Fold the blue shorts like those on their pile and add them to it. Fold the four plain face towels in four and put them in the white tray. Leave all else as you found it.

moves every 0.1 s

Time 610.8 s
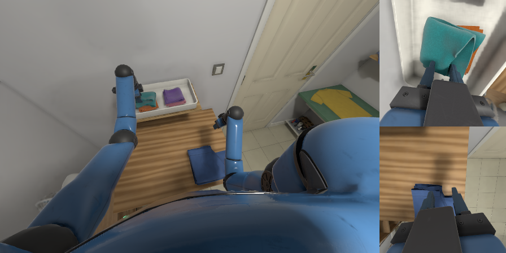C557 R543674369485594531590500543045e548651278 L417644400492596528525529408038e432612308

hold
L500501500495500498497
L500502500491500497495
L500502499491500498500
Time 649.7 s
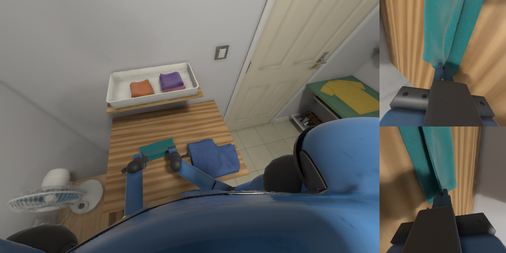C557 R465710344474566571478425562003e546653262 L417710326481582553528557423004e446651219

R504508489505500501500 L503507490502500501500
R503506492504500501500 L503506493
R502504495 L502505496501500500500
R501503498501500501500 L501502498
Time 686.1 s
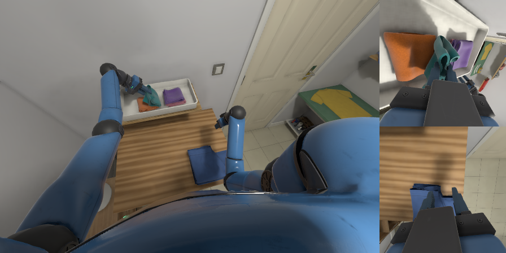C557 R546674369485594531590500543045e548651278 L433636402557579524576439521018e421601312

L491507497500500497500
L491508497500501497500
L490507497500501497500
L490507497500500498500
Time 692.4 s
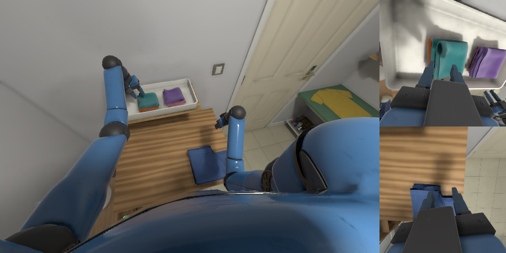C557 R546674369485594531590500543045e548651278 L420636398516597520594479526042e426604312

L500505500498500503500
L501507500498500505500
L501508500497500507500
L501510500496501507500
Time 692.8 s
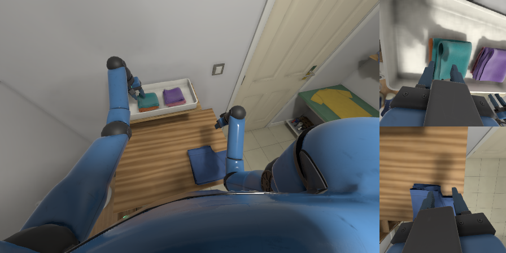C557 R546674369485594531590500543045e548651278 L420639398509598516596487527042e428604313

L501509501497501507500
L500508500497500507500
L501508500496500507500
L501508500496500507500
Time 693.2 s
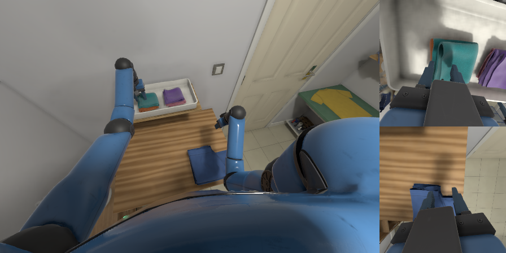C557 R546674369485594531590500543045e548651278 L420644398498599511596499526042e432601315

L501508500497500507500
L501506500497500506500
L500503500498500504500
L499501499499500502497
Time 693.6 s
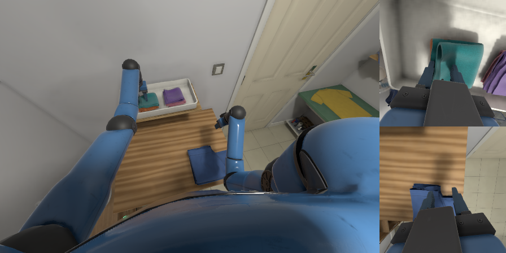C557 R545674369485594531590500543045e548651278 L420646398490599506596508526042e434599316

L500500499
hold
L500500500500500500496
hold
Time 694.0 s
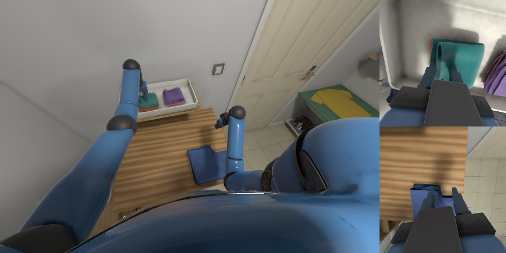C557 R546674369485594531590500543045e548651278 L420647398489599506596509526038e435598316

L500499500500500500503
hold
hold
hold
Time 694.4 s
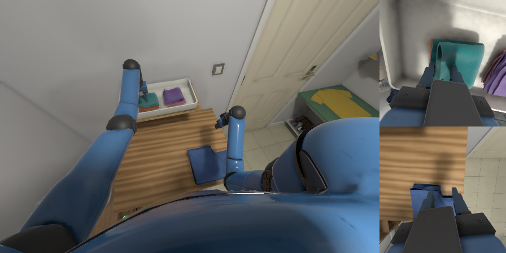C557 R546674369485594531590500543045e548651278 L420646398489599506596509526041e434598316

L500501500500500502497
L501501500499500504495
L502501500499500503500
L503501500
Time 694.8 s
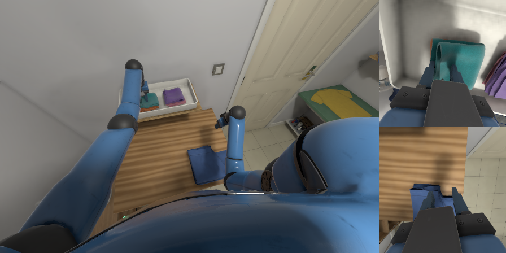C557 R546674369485594531590500543045e548651278 L421647398486599505596513526036e436598317

L502501500500500499505
L502501500501500498505
L501500500501500496505
L502501500501500495505
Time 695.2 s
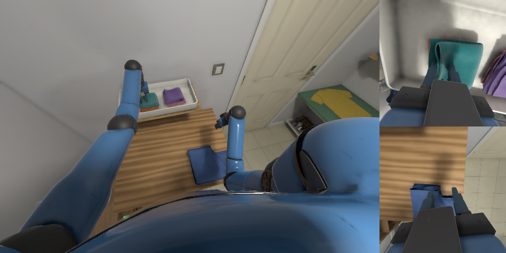C557 R546674369485594531590500543045e548651278 L422647399490599506596508526026e435598316

L502500501501500496505
L502501500501500496505
L502500500502500494505
L502500500502500493505
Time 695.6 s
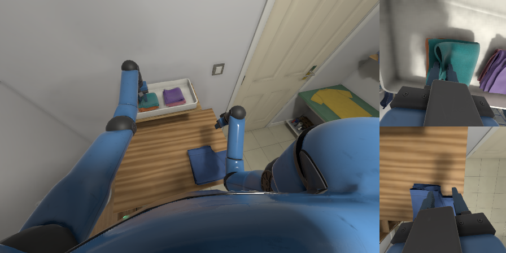C557 R545674369485594531590500543045e548651278 L422647399497600508597500526016e433599316

L502500500502500493505
L503500500502500494505
L502499501502500494505
L502499501501500493505
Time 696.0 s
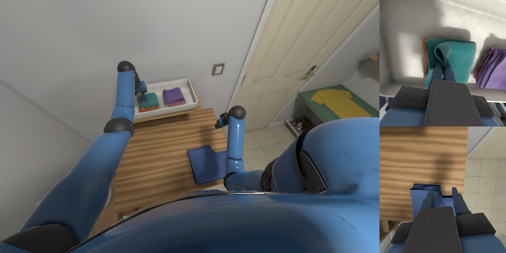C557 R546674369485594531590500543045e548651278 L424647399507599511596490526008e431601315

L502499500501500493505
L502499500502500494505
L502500500501500496500
hold
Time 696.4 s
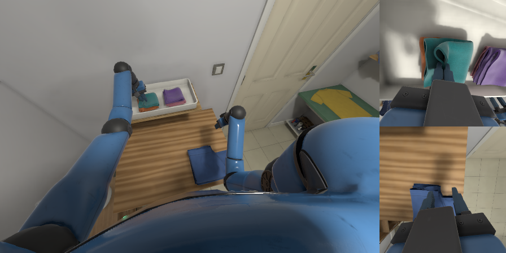C557 R546674369485594531590500543045e548651278 L424647399514598512595483526007e429601314

hold
L500500500501500500505
hold
hold
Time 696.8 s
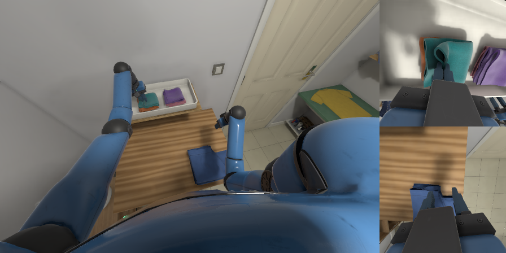C557 R546674369485594531590500543045e548651278 L424647399514598513595483526006e429602314

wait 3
L501499500500500499500
L501497500
L500495500501500498500
L500493500501500497500
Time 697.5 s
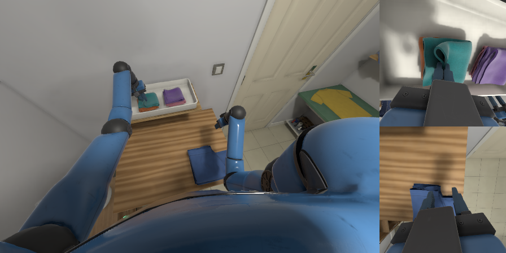C557 R546674369485594531590500543045e548651278 L424646399516598514595481526006e429602314

L501492500501499496500
L502490500502499495500
L502490500502500495500
L502490500502500496500
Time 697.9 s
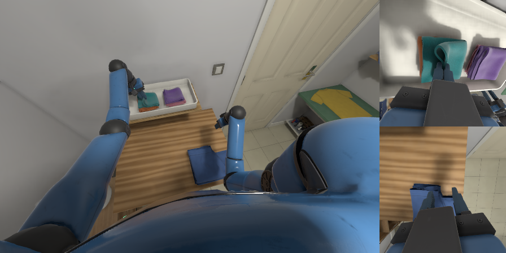C557 R546674369485594531590500543045e548651278 L425642399522596516593474526006e427602313

L502489500
L502490500501500500500
L504489501501500501500
L506489502501500503500
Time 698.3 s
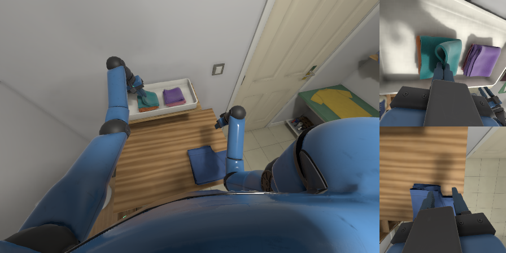C557 R546674369485594531590500543045e548651278 L426638400523596518593473525006e427602313

L508489502501500504500
L510489502501499504500
L509490502501499504500
L509490502501500504500
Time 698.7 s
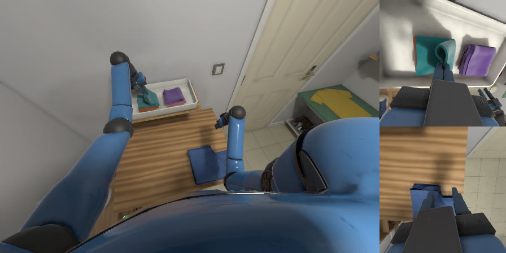C557 R546674369485594531590500543045e548651278 L430633401517597520594479526006e431601314

L509491502501500504500
L508492502501499504500
L508493502501499504500
L507493502501500505500
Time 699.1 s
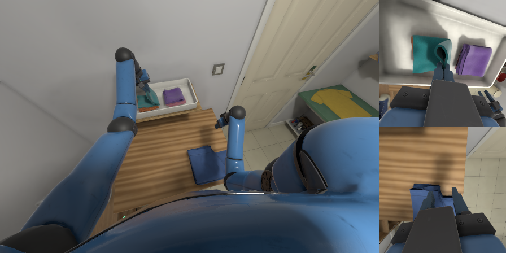C557 R546674369485594531590500543045e548651278 L434630402510597521595484526006e435601315

L506494501501500504500
L506496501501500503500
L505498501501500503500
L502498500
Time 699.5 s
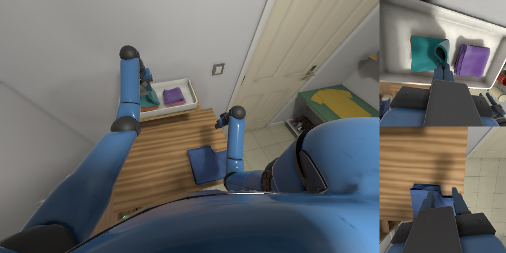C557 R546674369485594531590500543045e548651278 L436628403505597523596489526006e438600315

L500499500500500500500
L498499499500500498500
L496500499500500496500
L495501498500500495500
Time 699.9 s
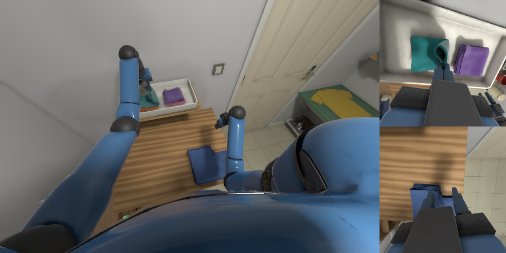C557 R546674369485594531590500543045e548651278 L435628402508597523596486526006e436601315

L494501498501500494500
L493501498501500492500
L492502498501501491500
L492503498500501491500
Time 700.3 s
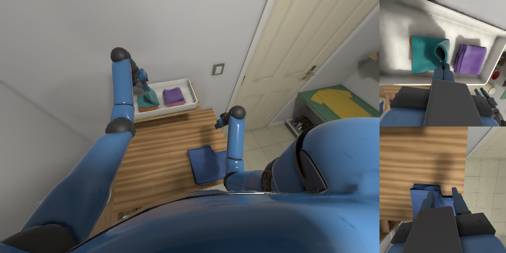C557 R546674369485594531590500543045e548651278 L432628402519595524594475525006e432602314

L493503497500500491500
L493502498501500491500
L492503498501501491500
L493503497501501491500
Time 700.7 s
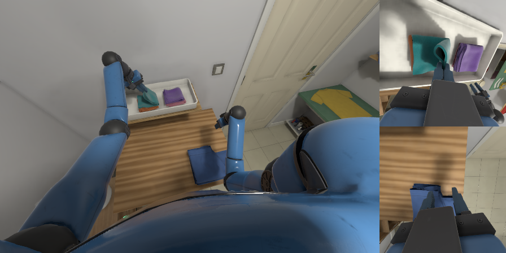C557 R546674369485594531590500543045e548651278 L430630401530592524590465525006e426603313

L493504497501501491500
L493505498500501491500
L493505498500501491500
L493505498501501492500
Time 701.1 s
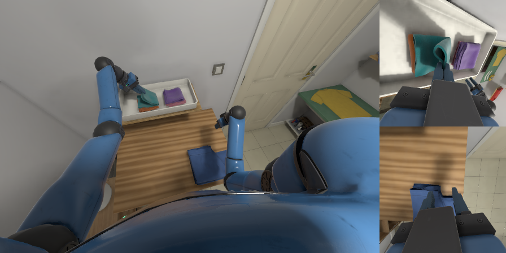C557 R546674369485594531590500543045e548651278 L426632400544586524584451523006e421603311

L493507497501501492500
L494507497500501491500
L493508497500501491500
L493508498501501491500
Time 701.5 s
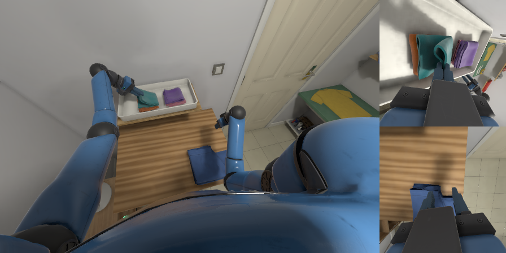C557 R546674369485594531590500543045e548651278 L423636399555580524577440521006e416602310

L493509498501501492500
L494509498501501492500
L495509498500500493500
L496508498500500495500
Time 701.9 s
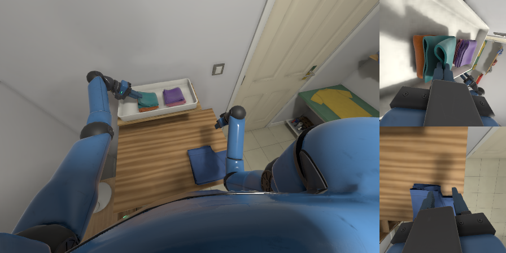C557 R546674369485594531590500543045e548651278 L421640398565572524570431520006e412601310

L497506499501501496500
L498504500
L499502499500500499500
hold
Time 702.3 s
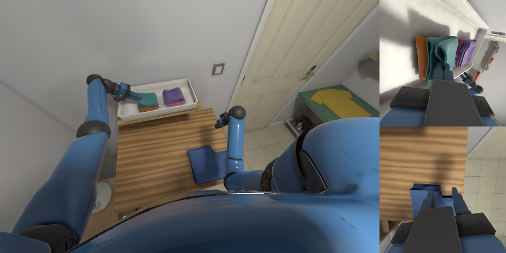C557 R546674369485594531590500543045e548651278 L420642398568570524567428519006e411599310

hold
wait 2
L499500500500500499500
L498500500
L497500499
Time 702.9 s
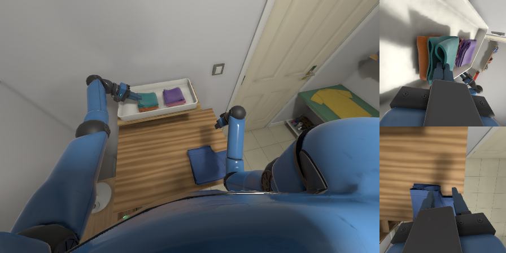C557 R546674369485594531590500543045e548651278 L419642398568569524567428519006e410598310

L497500499500500499500
L497500499
L497500499501500499510
L498499499501500500507
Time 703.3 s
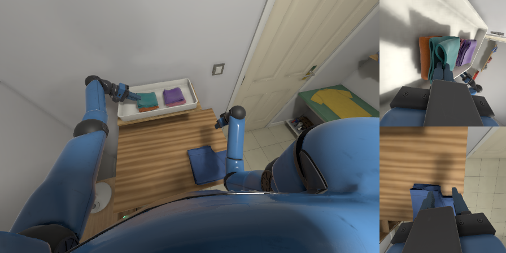C557 R546674369485594531590500543045e548651278 L418642397569568524566427518006e409598310

L500498500500500500515
L501497500
L500497500
hold
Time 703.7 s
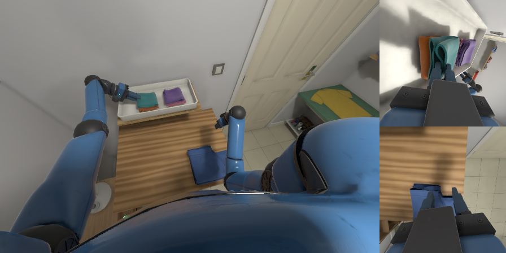C557 R546674369485594531590500543045e548651278 L418642397569568524566427518013e409597310

L500499499500500500509
L498498499
L496496498
L493493497
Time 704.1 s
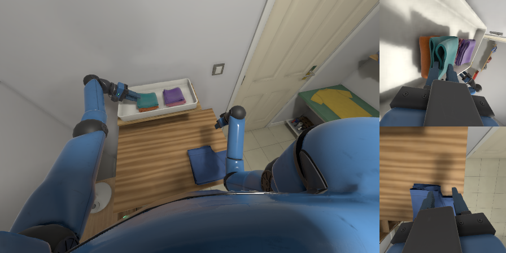C557 R546674369485594531590500543045e548651278 L417641397569568524566427518022e409597310

L491491496500500500504
L489488496
L489488496500500500503
L488488496500499502500
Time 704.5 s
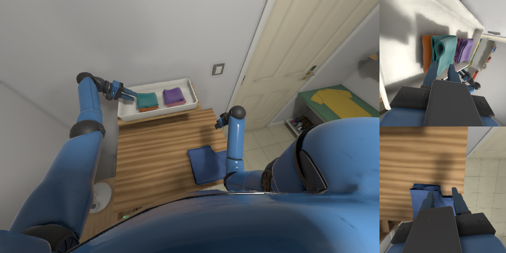C557 R546674369485594531590500543045e548651278 L412636395569568524566427518029e407597309

L487488496501499504504
L488489495501498505500
L491489495501498506504
L495489496501498506500
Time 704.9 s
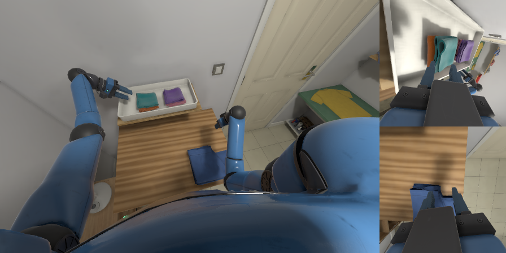C557 R546674369485594531590500543045e548651278 L407631393563573527571432519037e406600307

L498488496501498506503
L500488494501497507500
L501489493502497507503
L502490493502498506500
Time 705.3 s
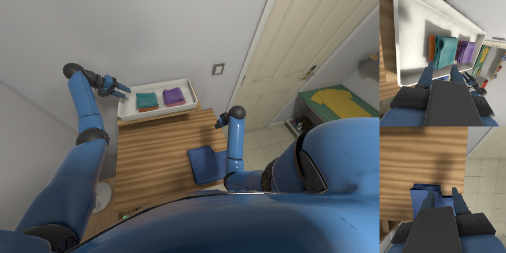C557 R546674369485594531590500543045e548651278 L407626391554578532577439521043e408606305

L501491492501498505500
L501493493501498504500
L500495495501499503500
L500497498
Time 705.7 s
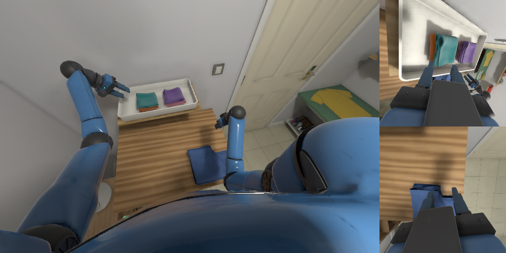C557 R546674369485594531590500543045e548651278 L407623388547581534580444522043e410610303

hold
hold
L500499498501500501500
L499497495502499502500
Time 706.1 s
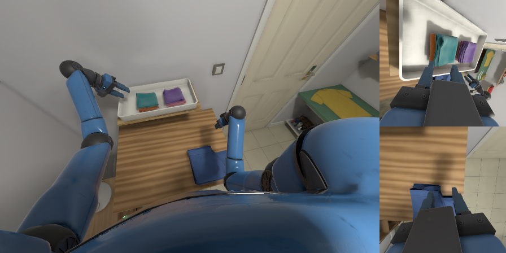C557 R546674369485594531590500543045e548651278 L407623388547581535580444522043e410610303

L497496492503498503500
L496496490505498504500
L495496487506497506500
L494495485507497507500
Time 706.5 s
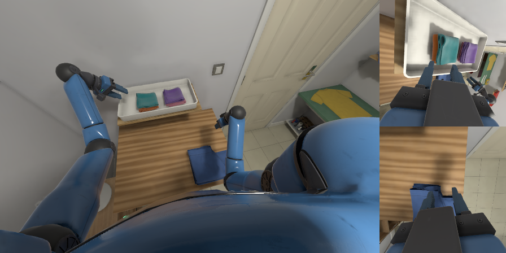C557 R546674369485594531590500543045e548651278 L405621384540582542583449521043e411616299

L493496483508497507500
L492497481508496508500
L492498479508496508500
L493498478508496508500
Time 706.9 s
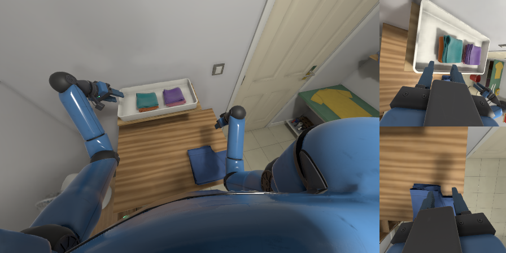C557 R546674369485594531590500543045e548651278 L402619375527580554588456520043e413626291

L492499478508497508500
L492500476507498508500
L492504474505499508500
L493508472503500508500
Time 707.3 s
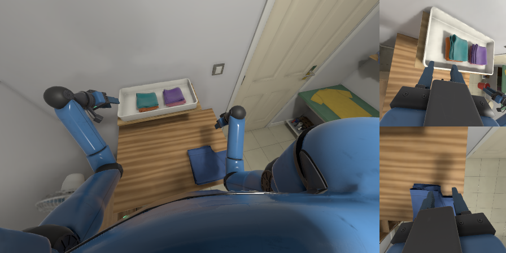C557 R546674369485594531590500543045e548651278 L399620365515576563592466519043e416634281

L492512470502501508500
L492516469502502508500
L492520469502502508500
L492522470502501508500
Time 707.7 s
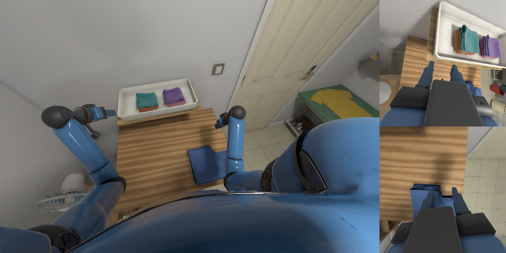C557 R546674369485594531590500543045e548651278 L395627351507575566596477516043e420642268

L493522472502501508500
L494523474501501507500
L494524476498502506500
L495525478495502505500
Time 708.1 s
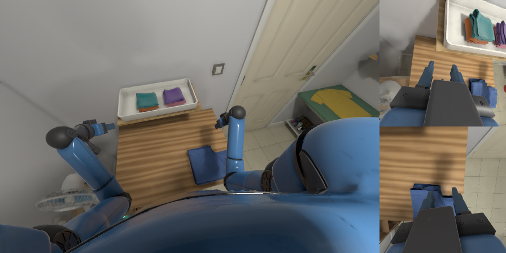C557 R546674369485594531590500543045e548651279 L393637339500575566598487514043e426648255

L495528480493502504500
L496530481492502504500
L496529483493502504500
L497527485494502504500
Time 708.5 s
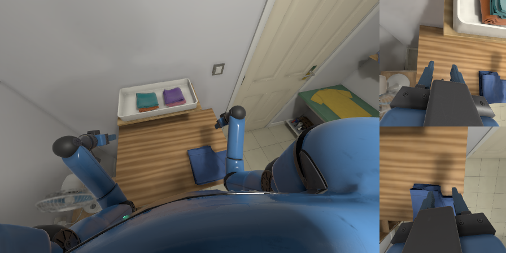C557 R546674369485594531590500543045e548651278 L391649331498582558599495512043e431651248

L498524488494502503500
L498520491495501502500
L498516494497501502500
L499511496498501502500
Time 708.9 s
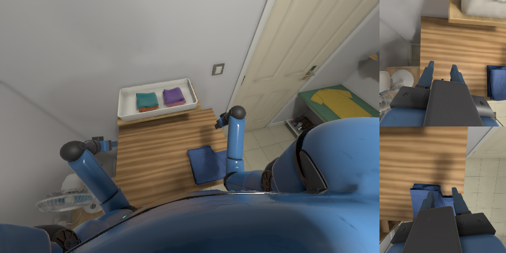C557 R546674369485594531590500543045e548651278 L390659327496585552600499509043e434652244

L500505497
hold
L500500500
hold
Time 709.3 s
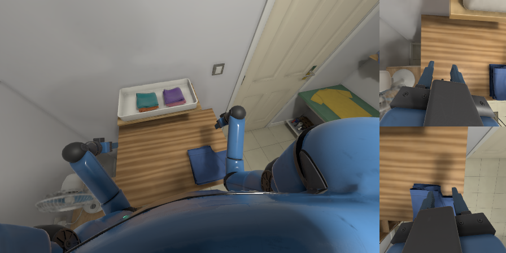C557 R546674369485594531590500543045e548651278 L390660326495586551600500509043e435652243

hold
hold
hold
hold
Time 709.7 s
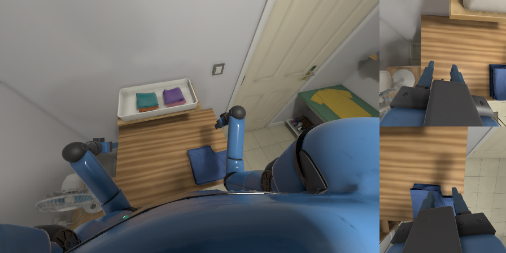C557 R546674369485594531590500543045e548651278 L390660326495586551600500509043e435652243

hold
